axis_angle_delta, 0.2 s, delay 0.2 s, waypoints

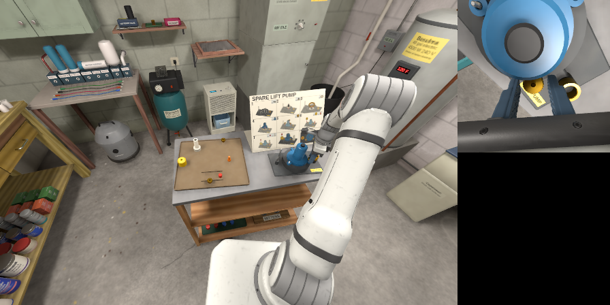R 582 -238 82, 2 2 -100, 93 -36 1, 34. Base. Camera 3 155 730, 67 4 -74, 6 -100 0

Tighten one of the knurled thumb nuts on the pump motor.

position: 0.0 -0.1 0.0; rotation: -0.01 -0.02 1.00 51.5
base: 0.0 0.0 0.0
